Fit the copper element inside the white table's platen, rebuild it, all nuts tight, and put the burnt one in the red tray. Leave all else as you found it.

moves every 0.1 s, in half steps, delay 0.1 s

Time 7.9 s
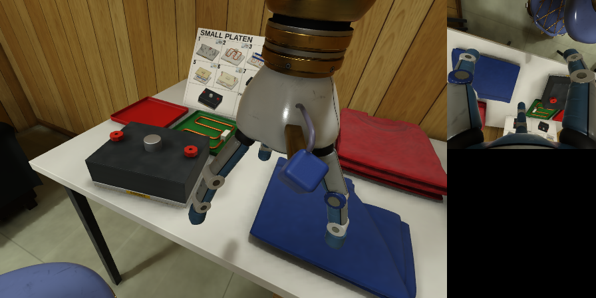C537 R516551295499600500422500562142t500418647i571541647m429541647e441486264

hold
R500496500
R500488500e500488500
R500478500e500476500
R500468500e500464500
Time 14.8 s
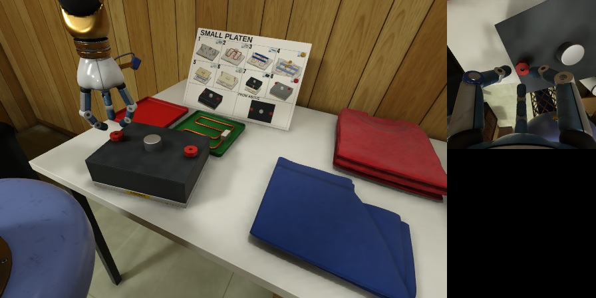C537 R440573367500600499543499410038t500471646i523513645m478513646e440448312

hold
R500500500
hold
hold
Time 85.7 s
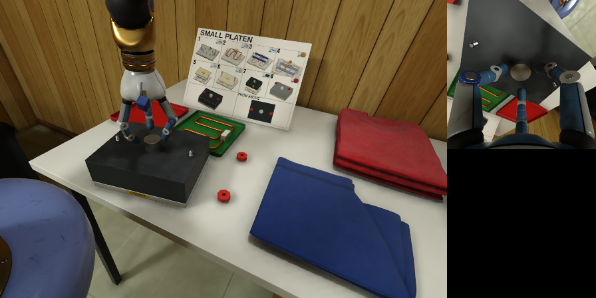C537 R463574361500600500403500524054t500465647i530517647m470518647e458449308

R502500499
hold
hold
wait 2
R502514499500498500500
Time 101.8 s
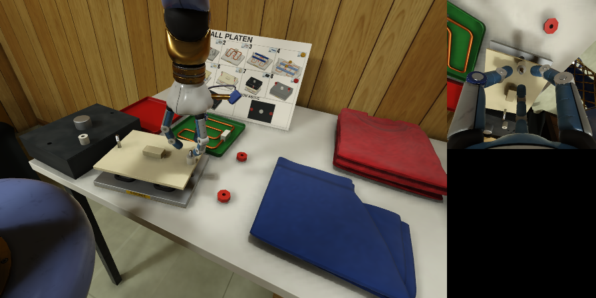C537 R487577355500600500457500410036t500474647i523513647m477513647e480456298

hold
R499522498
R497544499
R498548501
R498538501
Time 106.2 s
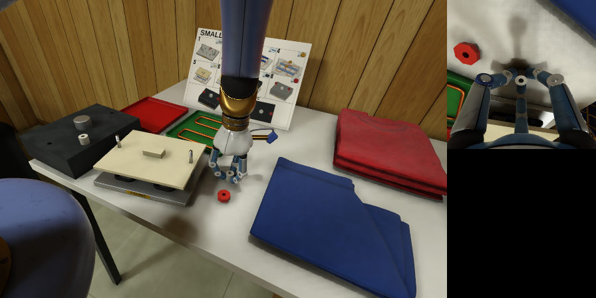C537 R511601357500600500457500410016t500484647i513508647m486508647e498478303

Rt500499500i501501500m499501500
Rt500498500i502501500m499501500
Rt500498500i502501500m498501500
Rt500495500i506503500m495503500
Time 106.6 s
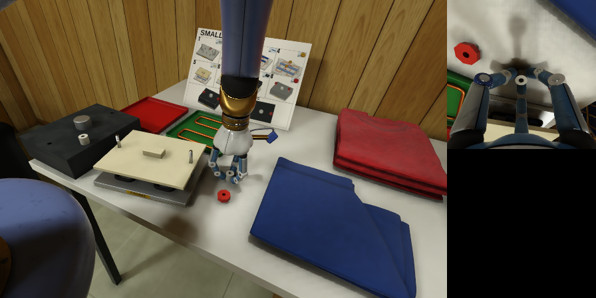C537 R511601357500600500457500410019t500482647i515509647m485509647e498478303

Rt500493500i507504500m493504500
Ri506503499
hold
hold
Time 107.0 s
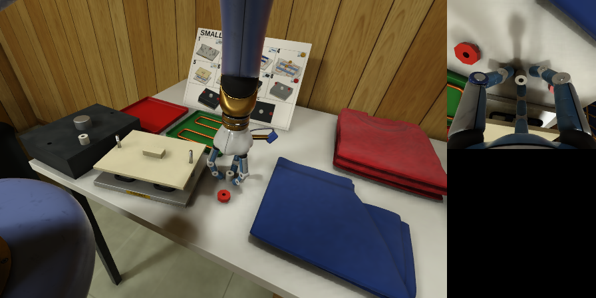C537 R511601357500600500457500410033t500475647i521512647m479512647e498478303

hold
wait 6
R500480500t500498500i502501500m498501500
R499456498500504500500
R496430500500524500500
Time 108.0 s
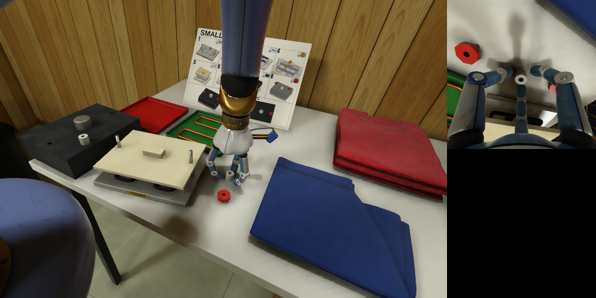C537 R511600357500600500457500410036t500474647i523513647m477513647e498477303

R491414500500544500500
R478410500501556502500
R461416502499562503500
R436440506499562503500
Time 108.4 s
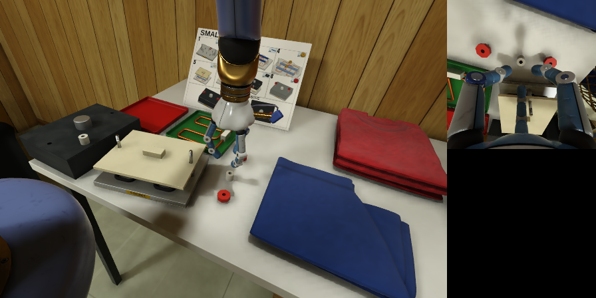C537 R509583357501600501434501425040t500472647i525514647m476514647e490465299

R413468507498562501500
R404488507498562501500
R401496509501562502500
R400500507501560502500
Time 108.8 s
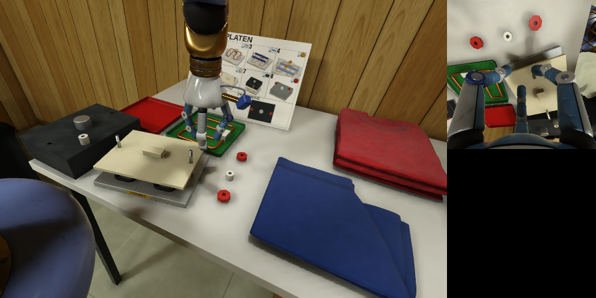C537 R492574358501600500407501463040t500472647i525514647m476514647e477455301

R402502506499560503500
R413512507499554503500
R430522505501546502500
R458528502501534502500
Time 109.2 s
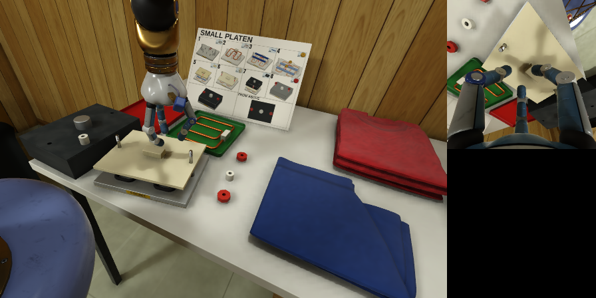C537 R470576360500600500401500510040t500472647i525514647m476514647e463451307

R482528500500520500500
R496520500498510501500
hold
R500502500
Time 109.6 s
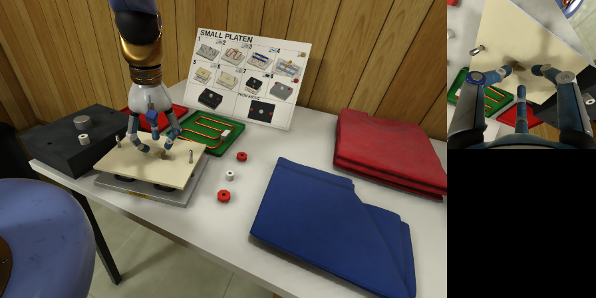C537 R466581360500600499403500524040t500472647i525514647m476514647e463453310

hold
hold
hold
hold
R500512500502500499500
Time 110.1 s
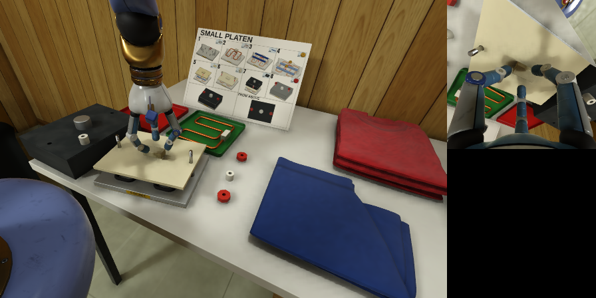C537 R466581360500600499403500524040t500472647i525514647m476514647e463453311

R501526502
R503530501
R500524500
R499514498
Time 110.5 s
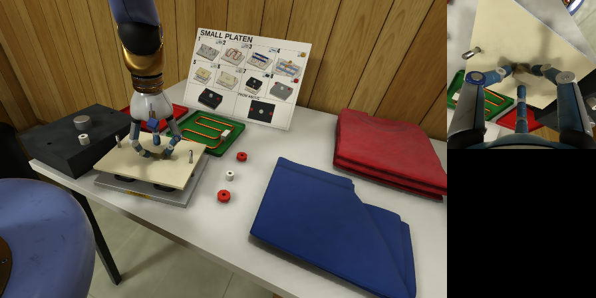C537 R467585360500600500403500524040t500472647i525514647m476514647e464455313

R500504500
hold
hold
Rt500506500i496498500m505497500
hold
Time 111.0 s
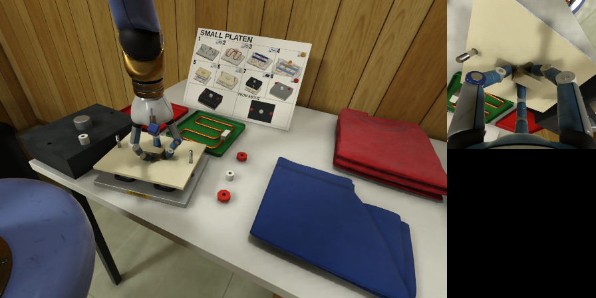C537 R466587360500600500403500524040t500472647i525514647m476514647e464456315

Rt500506500i496498500m505497500
Rt500506500i496498500m505497500
Rt500506500i496498500m505497500
Rt500500499i496498500m505497499
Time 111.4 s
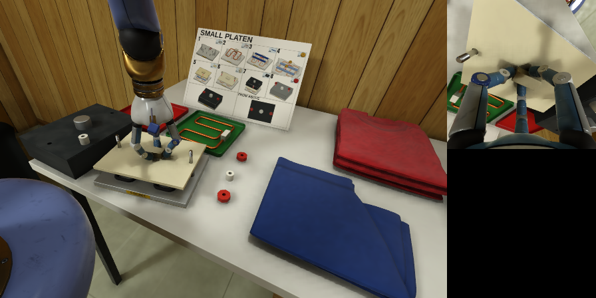C537 R467587360500600500403500524028t500479647i520511647m481511647e464456315

Rt500504498i496498499m504497498
Rt500510495i489494495m511493494
Rt500517493i483491491m518490490
Rt500517492i481490489m519490489
hold
Ri482490490
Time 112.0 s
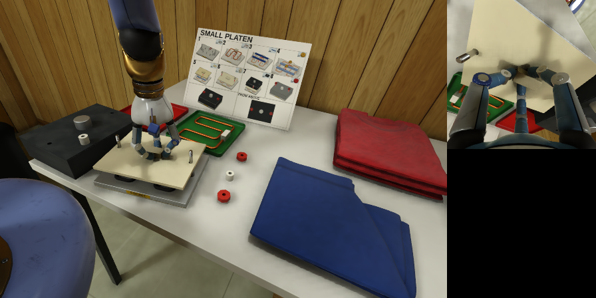C537 R467587360500600500403500524023t500482646i518510646m484509646e464456315

hold
Rt500515493
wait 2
R500478500
R500454500
R499442498
R499442498
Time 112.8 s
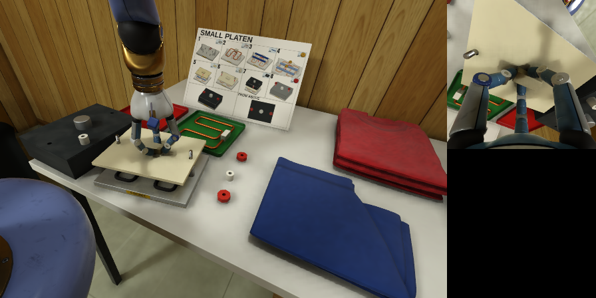C537 R467583360500600500403500524022t500482646i518510646m484509646e463454312

R500448500
R500458500
R498474501
R500488500
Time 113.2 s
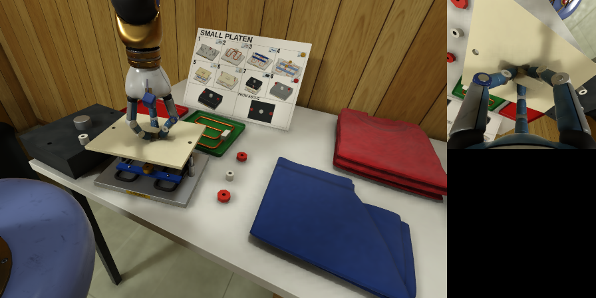C537 R466572360500600500403500524022t500482646i518510646m484509646e460448305

hold
hold
R500498500
hold
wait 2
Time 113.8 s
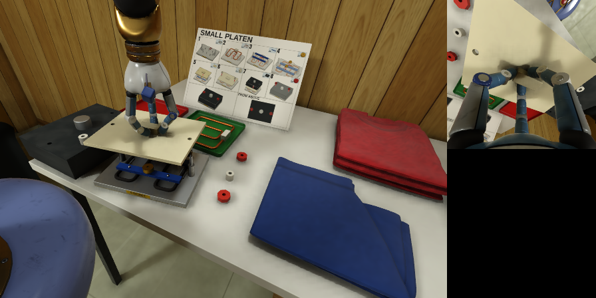C537 R466570360500600500403500524022t500482646i518510646m484509646e460448304

R523500492500502500500
R547500482
R572500474500504500500
R587500468500506500500
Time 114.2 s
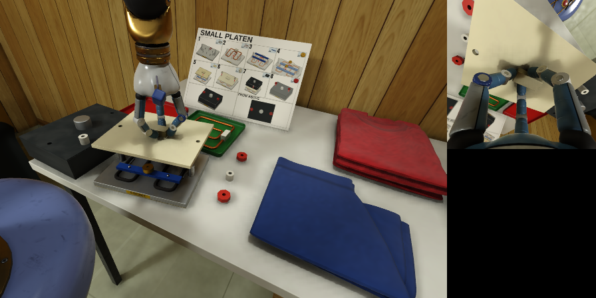C537 R473570357500600500403500525022t500482646i518510646m484509646e462448303

R596500464500506500500
R600500462500506500500
R602500462
R602502462499504498500
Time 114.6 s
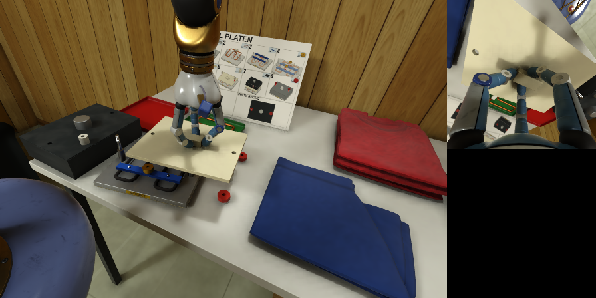C537 R494570350499600500404499529022t500482646i518510646m484509646e469449298

R600502463499506498500
R600500463499506498500
R600500463501506497500i481489489m519491489
R600500462502506499500
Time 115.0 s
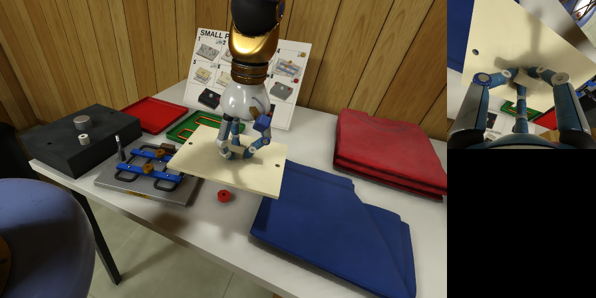C537 R516571342500600500405500533022t500482646i518510646m484509646e479453294

R600500462500506500500
R600500463499506498500
R600500463501506497500
R600502462501506497500
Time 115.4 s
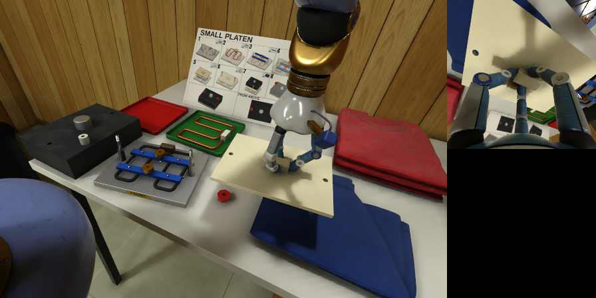C537 R538571334500600500407500537022t500482646i518510646m484510646e488459290

R596512464499506498500
R589526467499506498500
R568552476502506499500
R544572484502504499500
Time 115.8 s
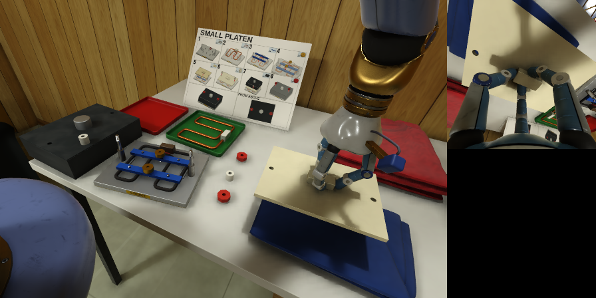C537 R559578326499600500409499541022t500482646i518510646m484510646e501472287

R521572493501504497500
R506560499
R501544502
R499530503
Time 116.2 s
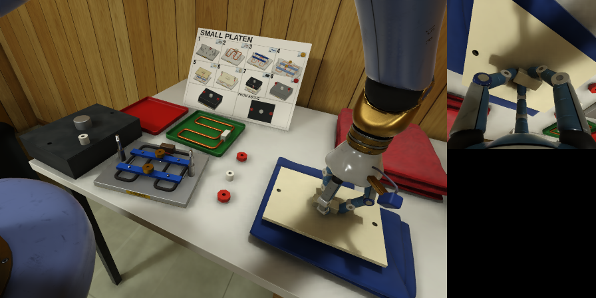C537 R562590325500600501410500543022t500482646i518510646m484510646e505479288

R498514501
R498506501
hold
hold
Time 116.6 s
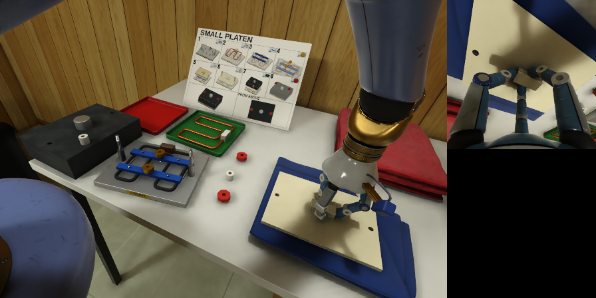C537 R562593325501600501410500543022t500482646i518510646m484510646e506482289

hold
hold
Rt500514494i480491489
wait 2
Rt500507497i490495495m510495495
R498498501t500499500i500499500m500499500
Ri501500500m499500500
Rt500498500i501501500m499501500
R500500500t500498500i501501500m499501500
Rt500498500i502501500m498502500
Rt500493500i506504500m494504500
Ri507505500m495503500
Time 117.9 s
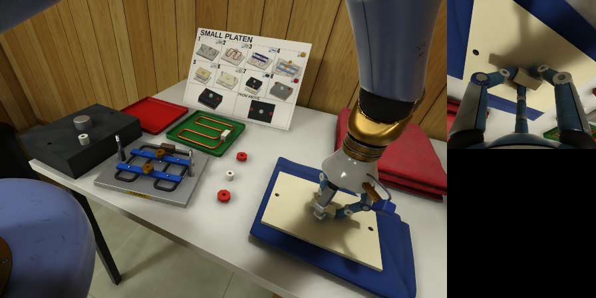C537 R562593325501600501410500543028t500478647i521511646m481511647e506481289

Ri506505500m496502500
Ri504504500
R500496500500502500500t500501500i499500501m500499500
R500476500500508500500t500503499i498499500m503498499
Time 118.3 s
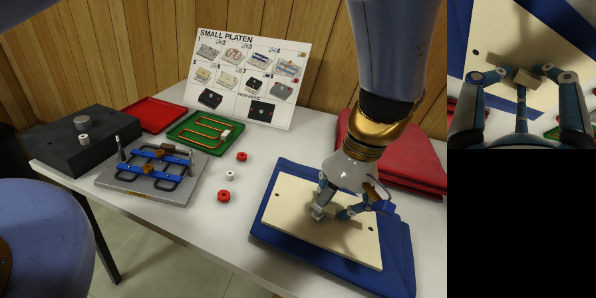C537 R562593325501600501410500543042t500472647i527516646m476514647e506481289

R496452500500518500500t500508497i491494497m510494496
R486432503500552500500t500513495i485491494m516491493
R472428508500588500500t500498501i501500501m498501501
R449446515501606502500i503502502
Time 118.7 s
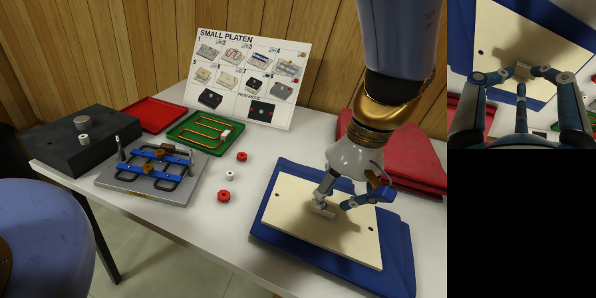C537 R561584326501600501419501559024t500480644i520511644m485509643e502475289

R429468519501608502500i506503503m490506504
R419484522501608502500i502501501
R415494524501608502500
R415500524499608503500
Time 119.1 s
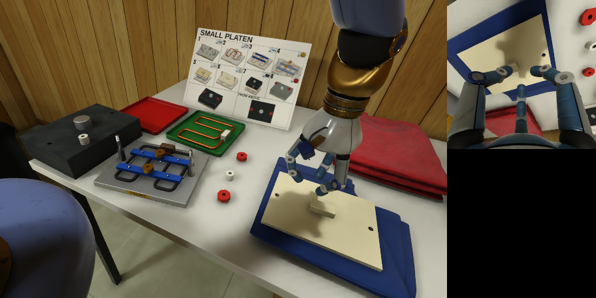C537 R547575329502600500486500599035t500474647i523513646m478513646e490463295

R414502522499608503500
R414500522501608502500
R414500522501608502500
R415500524501608502500
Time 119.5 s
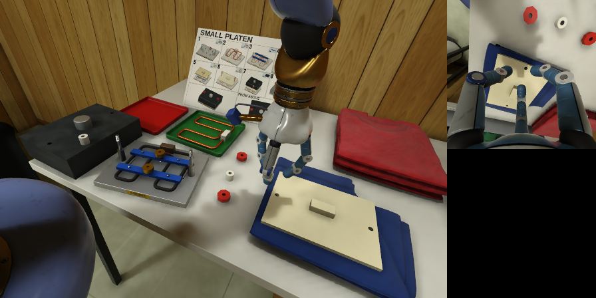C537 R529576334501600500562500579036t500474647i523513646m477513646e477456303

R415500524501606502500
R416500521499606503500
R416500521499608503500
R415500524501608502500
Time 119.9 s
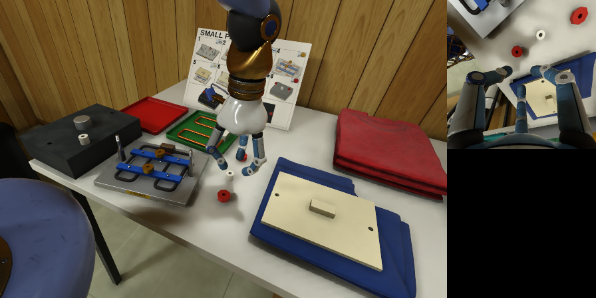C537 R510575339500600499599500510036t500474647i523513646m477513646e464452309

R415500524500608500500
R414500522498608501500
R415500524501608502500
R415500524501608502500
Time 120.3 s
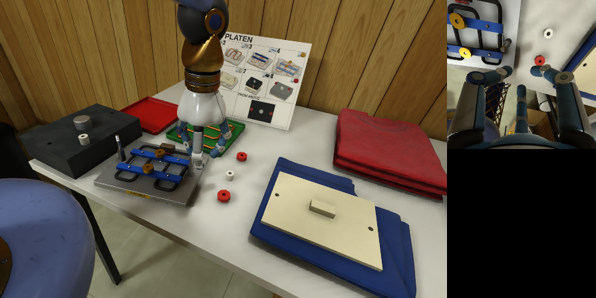C537 R492575344500600499576499435036t500474647i523513646m477513646e449450314

R416500521498606501500
R414504522498608501500e420506515
R417510523500608500500e420512515
R429528519500606500500
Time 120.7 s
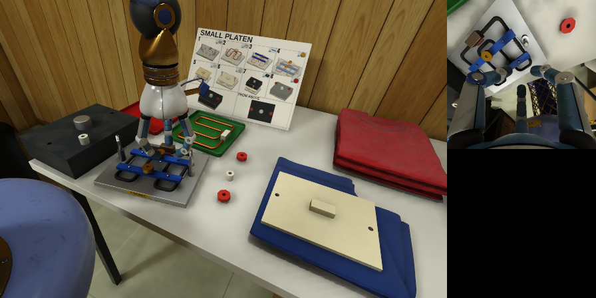C537 R474576349500600500506500400036t500474647i523513646m477513646e433450316

R445546515501600502500
R468550508501578502500
R488540502500550500500
R496524500500524500500
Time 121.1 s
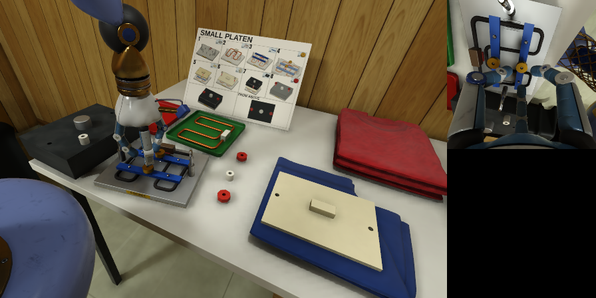C537 R462584352500600500439500421036t500474647i523513646m477513646e421457323

R498510501500508500500
R500502500500502500500
hold
hold
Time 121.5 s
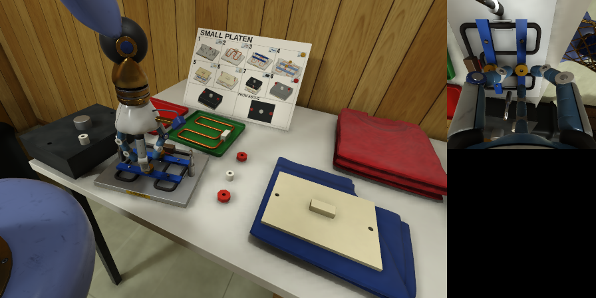C537 R461587352500600500430500428036t500474647i523513646m477513646e421459325

R502500499
hold
hold
hold
R502508499500482500500
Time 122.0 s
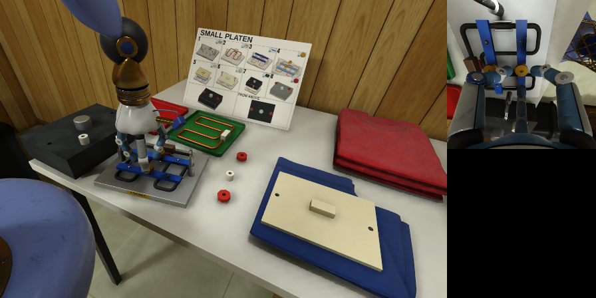C537 R462587352500600500431500428036t500474647i523513646m477513646e421459325

R504518500500468500500
R504526500501474502500
R502526499501488502500
R499516498500496500500
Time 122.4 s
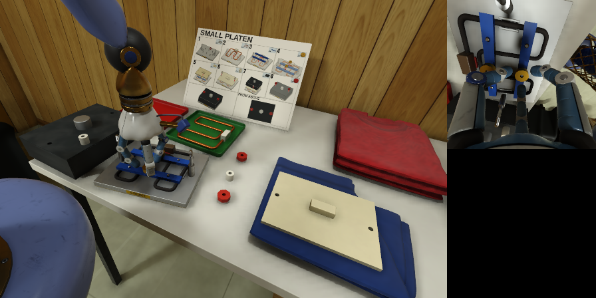C537 R462592352499600500443500418036t500474647i523513646m477513646e424460327

hold
R500500500
hold
Rt500503500i498499500m502499500
Rt500505500i496498500m504498500
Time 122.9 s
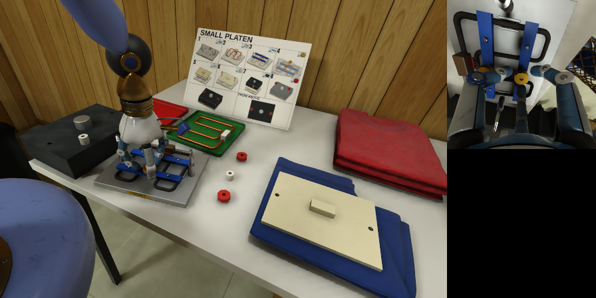C537 R462593352500600500444500417036t500474647i523513646m477513646e425461328

Rt500505500
Rt500505500i496498500m504498500
Rt500505500i496498500m504498500
Rt500505500i496498500m504498500
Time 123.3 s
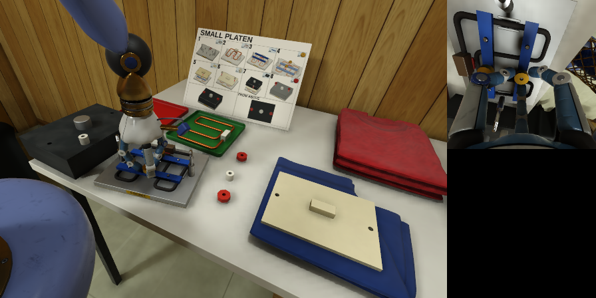C537 R462593352500600500444500417026t500480647i519511646m482511646e425461328

Rt500505500i496498500m504497500
Rt500502499i499499499m501499499
Rt500508496i490494495m510494495
Rt500515492i482489489m518489489
Rt500520489i477486485m523486485
hold
R500498500500496500500
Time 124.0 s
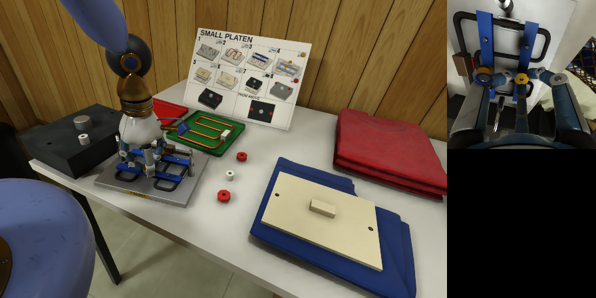C537 R462593352500600500444500417019t500483646i515509646m485509646e425461328

R500498500500482500500i479486486
R500498500500468500500
R500498500500460500500
R500498500500458500500
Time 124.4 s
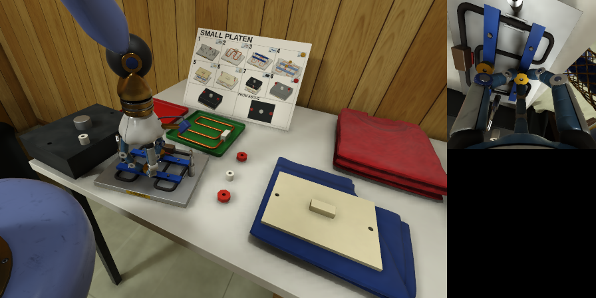C537 R462593352500600500458500409019t500483646i514510645m484508646e427461328

R498498501500460500500i481484487m524490486
R498498501500460500500
R497498499500458500500t500518490i484483488m527493485
R496498500500460500500
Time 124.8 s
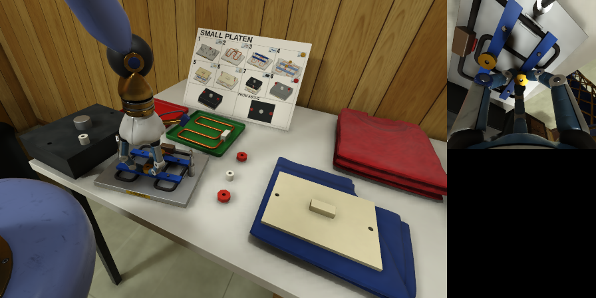C537 R463593352500600500487500401018t500484646i511510645m481505646e429460327

R496498500500474500500i486483488m529496485
R499498498i485481487
hold
Ri484479486m527499486
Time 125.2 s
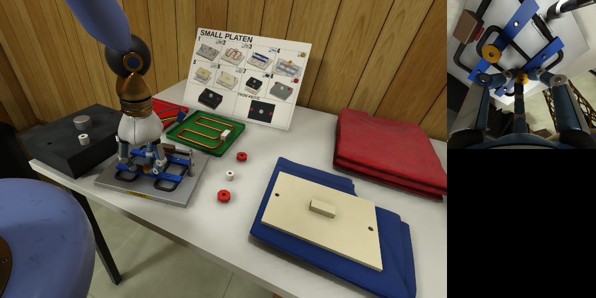C537 R462593352500600500502500400018t500484646i513512646m483504645e431459327

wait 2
R501498497501490502500t499519489i483477484m529499484
R502498499501480502500t499520489i483476484m530499484
R502498499500476500500t499520489m530500484
R502498499500476500500i483475484m531501484
